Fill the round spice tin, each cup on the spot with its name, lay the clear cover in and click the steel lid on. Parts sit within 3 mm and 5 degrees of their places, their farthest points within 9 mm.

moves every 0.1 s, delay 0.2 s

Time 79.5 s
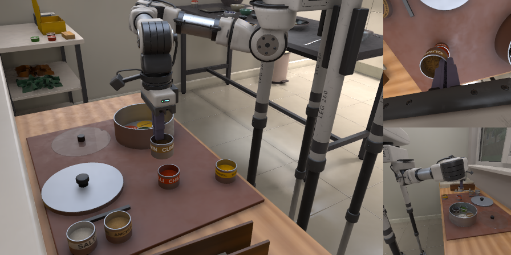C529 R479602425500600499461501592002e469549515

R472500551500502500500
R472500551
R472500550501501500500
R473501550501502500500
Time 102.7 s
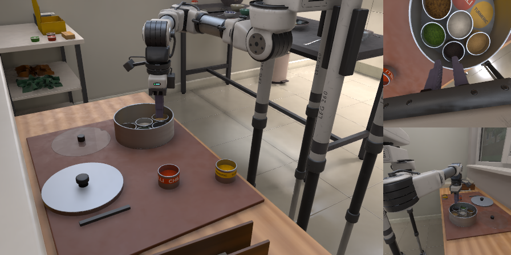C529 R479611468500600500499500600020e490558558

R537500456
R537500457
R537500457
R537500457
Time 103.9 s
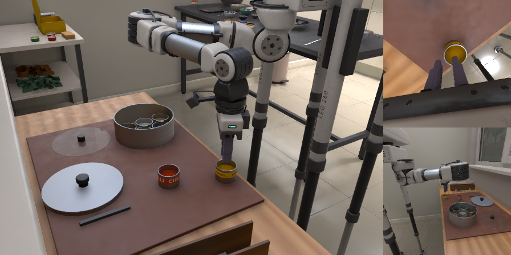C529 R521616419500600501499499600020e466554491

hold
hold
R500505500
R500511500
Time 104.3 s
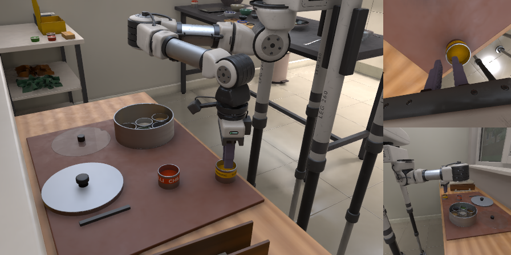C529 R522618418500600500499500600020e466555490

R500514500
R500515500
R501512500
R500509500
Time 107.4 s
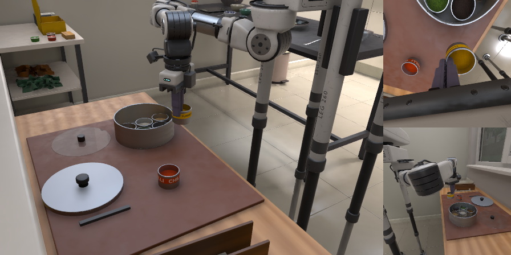C529 R489602456500600500544500590002e481553545

R462500542501514500500
R463501541501513500500
R464503541500511501500
R466505538500509501500
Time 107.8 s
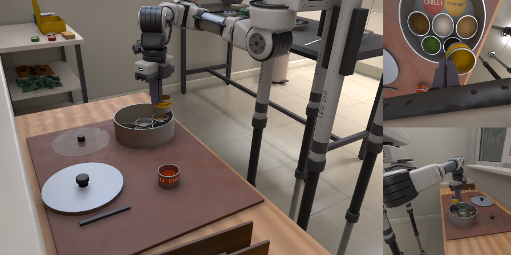C529 R473602473501600500561500579002e494555561

R475508528501506500500
R484510517501503500500
R493508508
hold
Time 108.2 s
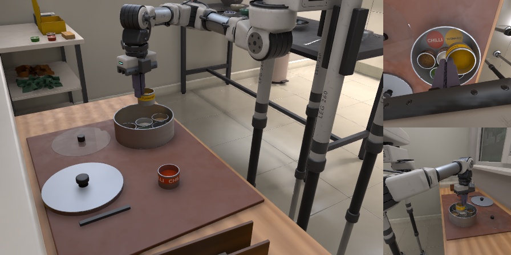C529 R460605488501600500571500570002e502557568

R500500500
hold
hold
hold
R500507499
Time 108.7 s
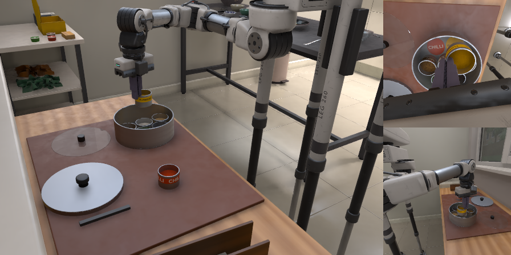C529 R458607491500600500572500570002e502558569

R500516498
R500525498
R500529499
R501529500e501519500
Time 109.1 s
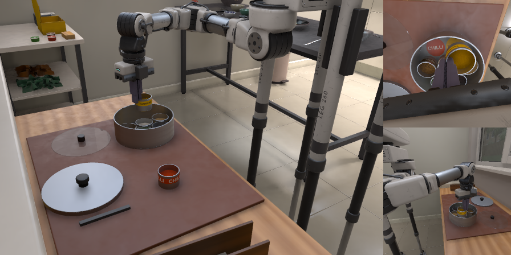C529 R458611490500600500572500570002e502560569

R501526500
R500519500
R500512500
R500506500
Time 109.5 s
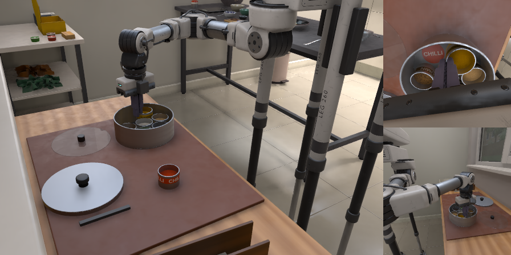C529 R458622490500600500572500570002e503566569

R500502500
hold
hold
R500500500
R500501500500500500518
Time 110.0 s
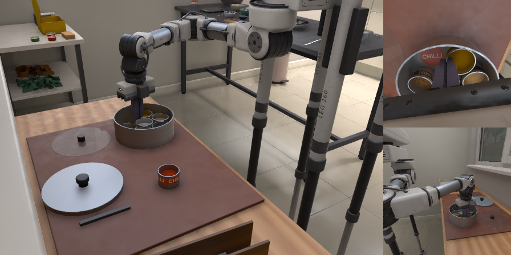C529 R458625490500600500572500570002e503568569

hold
hold
hold
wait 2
R500498500
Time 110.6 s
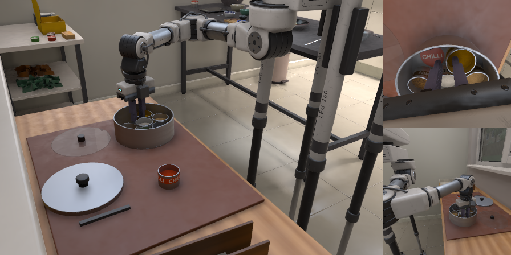C529 R458625490500600500572500570020e503568569

R500491500
R501483499
R504473492500498500500
R508469482500496500500
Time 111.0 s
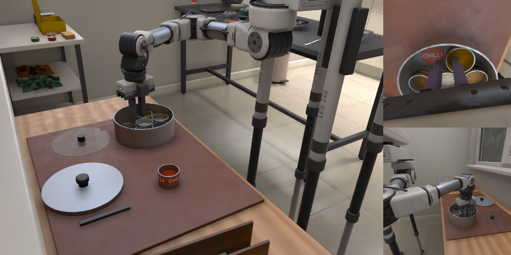C529 R458623490500600500572500570020e503567569

R514475468500492500500
R519485458500488500500
R521494452500487500500
R522498451500487500500
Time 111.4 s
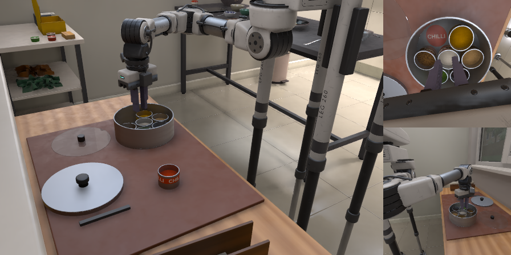C529 R462612480500600500566500576020e498561565

R522500451500487500500e469501464
R522500451500487500500
R522500451499486500500
R522500451499486500500
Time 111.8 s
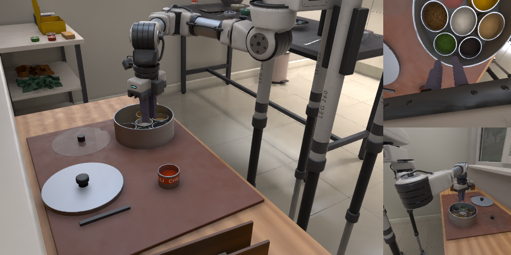C529 R471611460500600500550500587020e485559552

R522501451500487500500
R522502451500487500500
R521506453500488499500
R519510458499490499500
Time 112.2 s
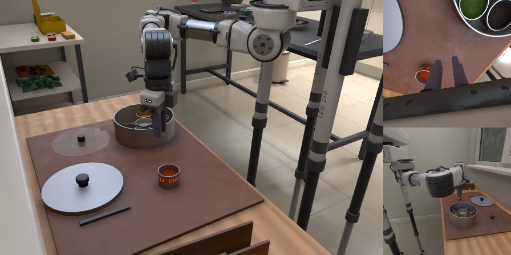C529 R480611440500600501532500595020e473558532

R513514471499494500500
R507515485e496512484
R502511495e499509495
hold
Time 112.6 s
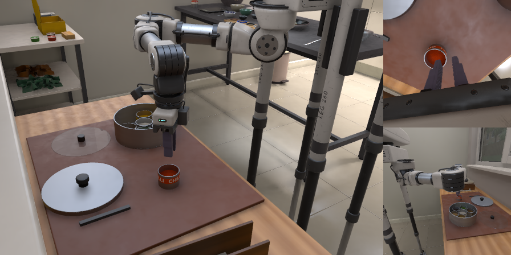C529 R487616425500600500521500598020e468559514

hold
hold
R500505500
R500511500
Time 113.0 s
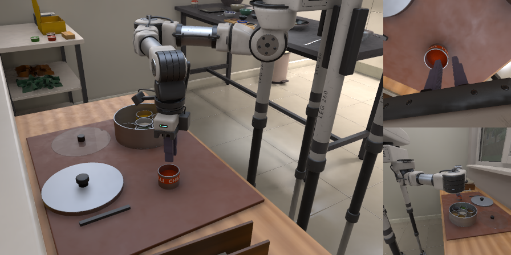C529 R487618424500600500521500598020e467562513

R501515500
R501515501
R500512500
R500509500
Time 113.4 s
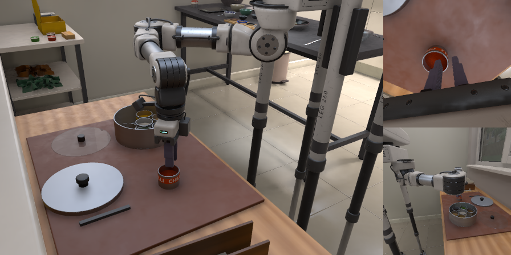C529 R487622424500600500521500598020e467563513

R500505500
hold
hold
R500500500500500500480
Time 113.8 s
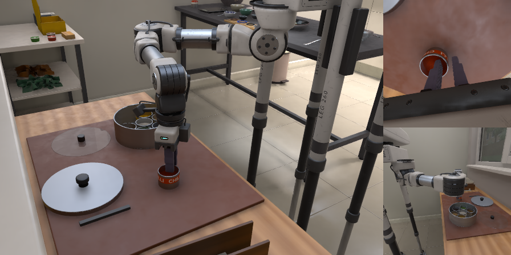C529 R487625424500600500521500598020e467565513

hold
hold
hold
hold
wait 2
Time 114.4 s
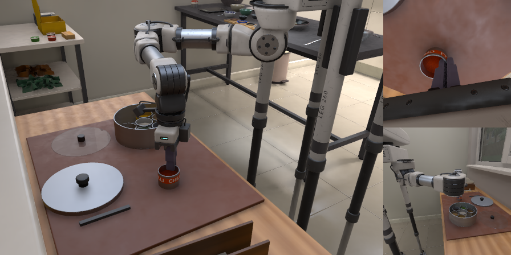C529 R487625424500600500521500598003e467565513

hold
R500491500
R499479501
R497464505
R495455511
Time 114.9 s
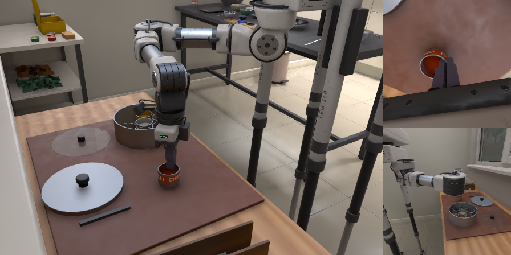C529 R487623424500600500521500598002e467565513

R488456523e506483525
R482464535
R476479545
R474491550
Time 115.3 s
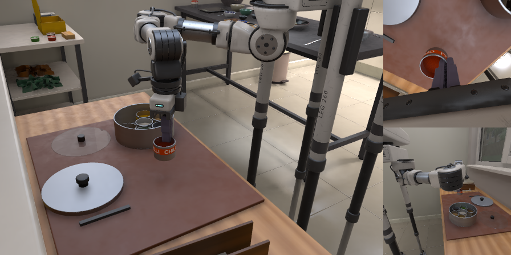C529 R484606431500600499521501598002e469557518

R473498552
R473500552e527496548
R472500552e530489545
R472500552e531491541
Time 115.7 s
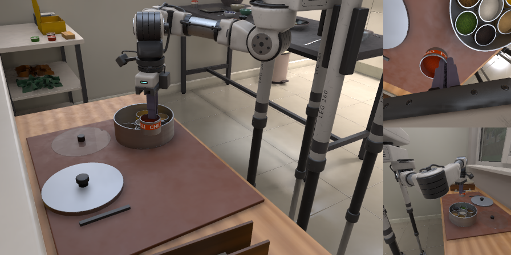C529 R473602452500600499521501598002e477556539

R473500552e530500536
R473501552
R473502551
R475505547
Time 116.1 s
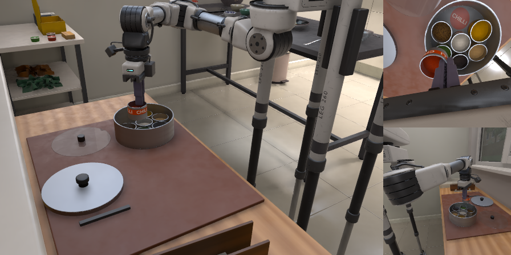C529 R462602473500600499521501598002e490554557

R482508535
R489511522
R495508510
hold
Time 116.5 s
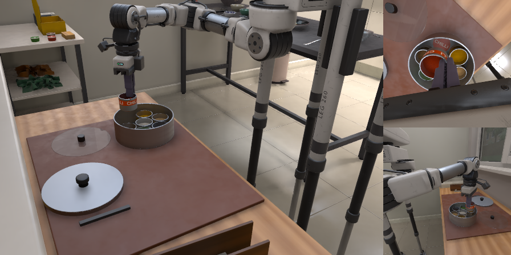C529 R453605490500600499521501598002e500557567

hold
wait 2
R499507499500499500500
R499516499
R499525500
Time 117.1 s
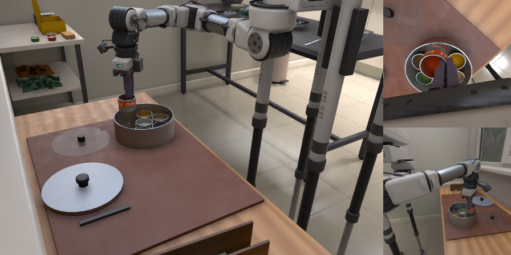C529 R452606492500600500521500598002e501558568

R500529500
R500529500
R500526500
R500519500
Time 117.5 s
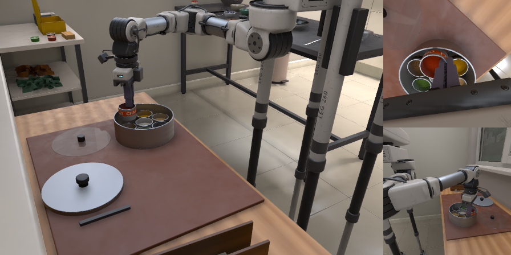C529 R452615492500600500520500598002e501563568

R500512500
R500505500
hold
hold
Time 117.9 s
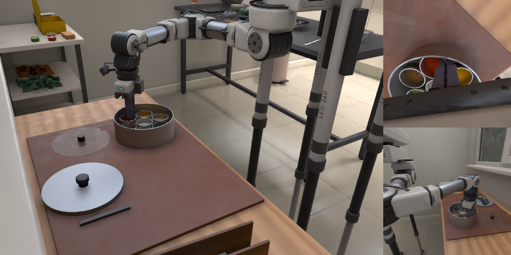C529 R452624492500600500520500598002e501567568

R500500500500500500510
R500500500500500500506
hold
hold
R500500501
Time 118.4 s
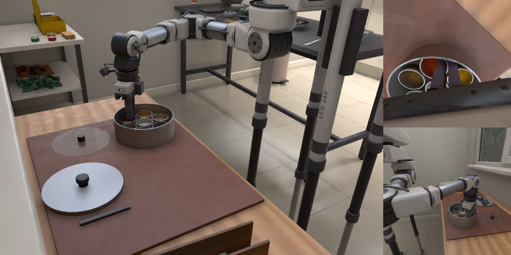C529 R452624492500600499520501598012e502567568

hold
R500499500
R500491500
R499481499
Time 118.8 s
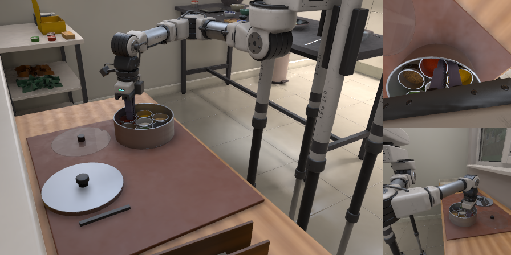C529 R452624492500600500520500598007e502567568

R490472493
R478469484500500500529e478487482
R465477475
R457488470
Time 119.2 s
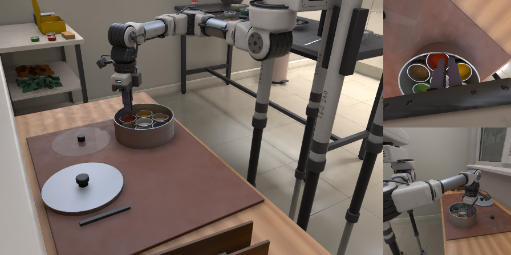C529 R449616490500600500520501598007e500563567

R453497467
R452502467
R455512469
R461521473
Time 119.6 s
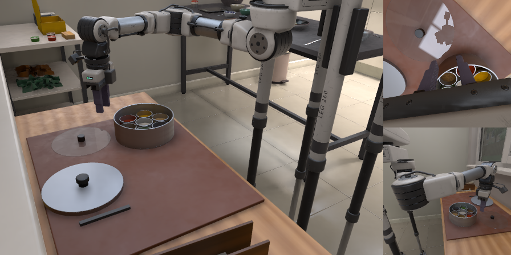C529 R431611478500600500520500598036e486560553

R475526483
R488524492
R496515498
hold
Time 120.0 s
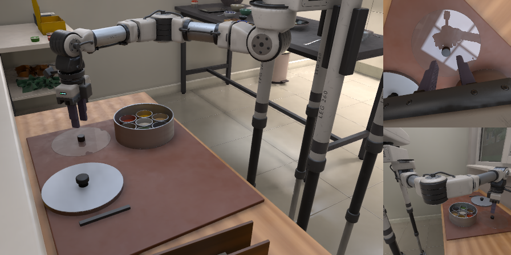C529 R418619469500600500520500598036e476562538

R500501501500501500500
hold
hold
R500507500
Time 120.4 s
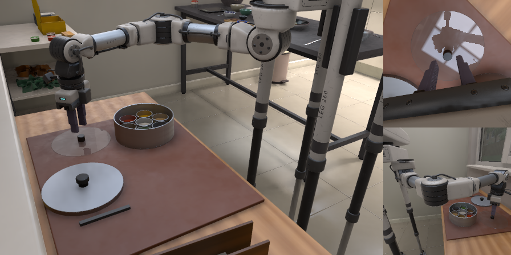C529 R417622468500600500521500598036e476564538

R500514501
R500519501
R500519501
R500515500
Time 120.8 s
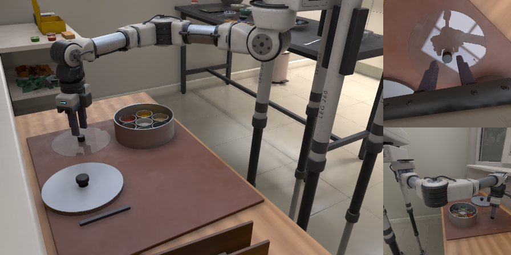C529 R417625469500600500521500598036e476565538

R500511500
hold
R500502500
hold
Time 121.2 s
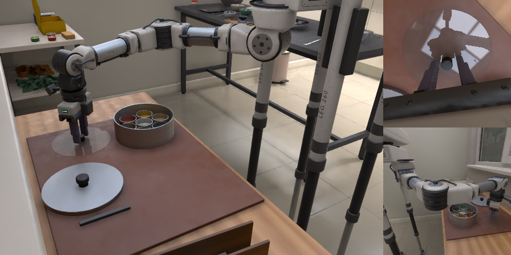C529 R418631469500600500521500598036e476568538

R500500500500500500477
hold
hold
hold
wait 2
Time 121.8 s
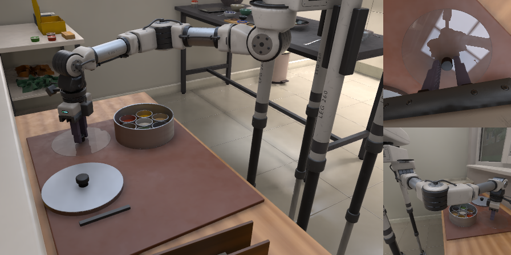C529 R418631469500600500521500598020e476569538

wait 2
R500492500
R500482500e500493501
R500467500e499487500
R502457500e500481502
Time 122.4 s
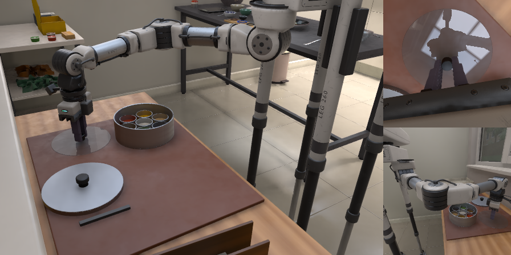C529 R417629469500600500521500598020e476568538

R510451502e503476506
R520453505e506478511
R532464509
R543477511
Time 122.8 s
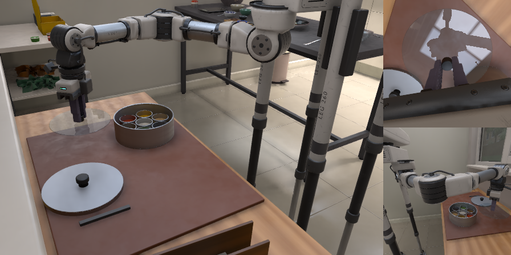C529 R420612469500600500521500598020e477561539

R550489512
R552496513
R552501513
R552504513
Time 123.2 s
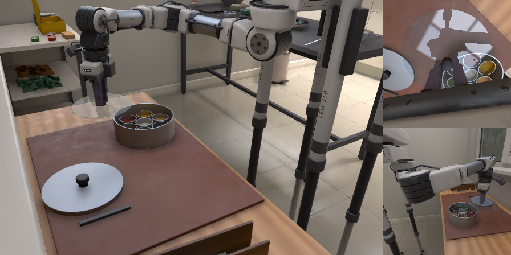C529 R438603474499600500521500598020e483556549

R549510512
R542516511
R528520507
R514519503
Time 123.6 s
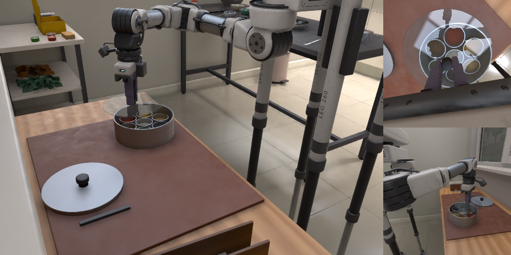C529 R459606479500600500521500598020e493557561

R504512500
R501504500
hold
hold
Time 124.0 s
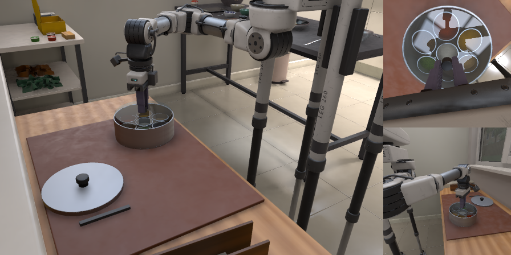C529 R464612480500600500521500598020e497561564

R500505500
R501511500
R501515500
R500515500
R500512500
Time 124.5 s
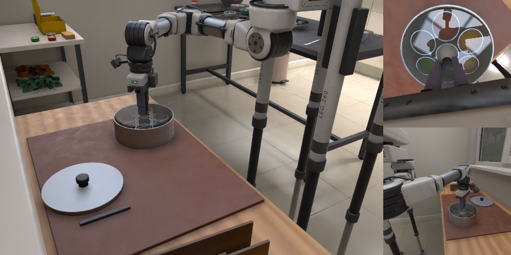C529 R464614480500600500521500598020e497562564

R500509500
R500504500
hold
hold
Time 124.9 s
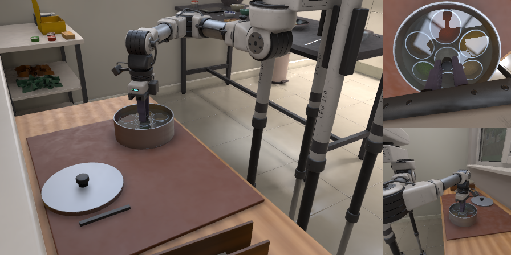C529 R464620480500600500521500598020e497565565

R500500500
R500501500500500500517
hold
hold
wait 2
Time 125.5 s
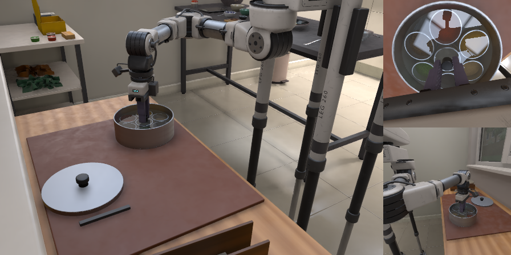C529 R464620480500600500521500598029e497565565

hold
R500499500
R500491500
R499483498500500500508e498495499
R495478488
R489478475
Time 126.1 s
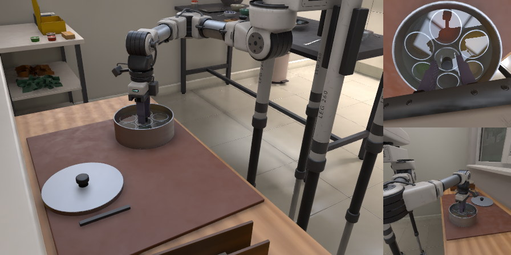C529 R464619480500600500521500598037e497564565

R484485462
R480493454
R479498450
R478499450
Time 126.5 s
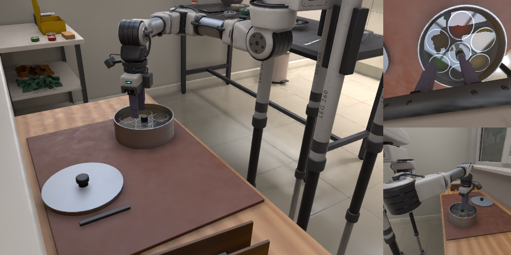C529 R460611471500600500521500598045e489560557

R478500450
R479500450
R479500449
R478501450
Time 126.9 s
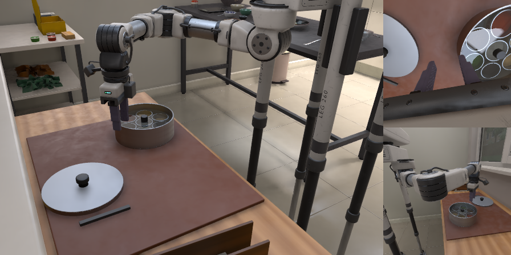C529 R451610450501600500521500598045e476558537

R478502450
R479503451
R480510454
R482518461
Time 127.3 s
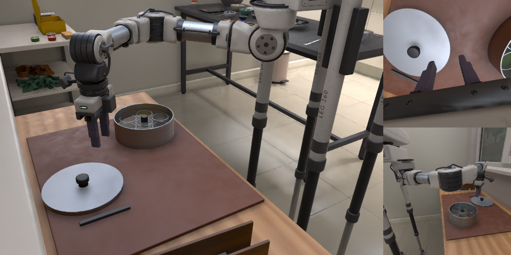C529 R442611430501600500521500598045e468558516

R488523475e498515473
R494521488
R498513497
hold
